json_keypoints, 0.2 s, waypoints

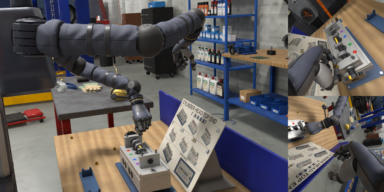R 639 -51 1235, 38 12 -92, -38 92 -4, 44, tips 15 17 124, 21 76 126, 4 76 125, -12 77 122, -27 78 110. L 475 112 925, 0 1 -100, -1 100 1, 2, tips 18 -34 106, 19 -57 108, 6 -44 65, -10 -40 57, -21 -40 52. Base. Camera 54 -1274 1452, 30 92 -23, 95 -32 -5
{"right": {"points": [594.4, -64.5, 1344.9, 651.7, -80.3, 1235.8, 627.1, -21.0, 1233.3], "thumb": [14.7, 16.8, 124.0], "index": [21.1, 76.4, 125.7], "middle": [3.6, 75.9, 124.9], "ring": [-12.2, 76.9, 121.9], "little": [-27.1, 78.5, 109.6]}, "left": {"points": [474.7, 110.7, 1045.4, 474.5, 122.7, 925.5, 474.6, 100.9, 925.3], "thumb": [17.5, -33.6, 106.3], "index": [18.8, -57.3, 108.3], "middle": [6.2, -43.5, 64.8], "ring": [-9.5, -40.4, 57.2], "little": [-21.2, -40.2, 52.4]}, "base": [0.0, 0.0, 0.000]}

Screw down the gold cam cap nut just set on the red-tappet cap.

{"right": {"points": [595.0, -64.3, 1344.7, 652.2, -80.1, 1235.6, 627.7, -20.8, 1233.1], "thumb": [14.6, 16.3, 124.0], "index": [21.1, 77.2, 125.7], "middle": [3.6, 76.6, 125.3], "ring": [-12.2, 76.2, 121.9], "little": [-27.1, 78.6, 109.6]}, "left": {"points": [473.9, 108.9, 1045.3, 478.1, 118.9, 925.3, 469.5, 100.8, 925.2], "thumb": [18.8, -42.0, 102.0], "index": [20.5, -47.3, 102.8], "middle": [6.2, -44.0, 63.8], "ring": [-10.1, -41.0, 56.6], "little": [-21.0, -40.7, 51.9]}, "base": [0.1, 0.1, 0.000]}
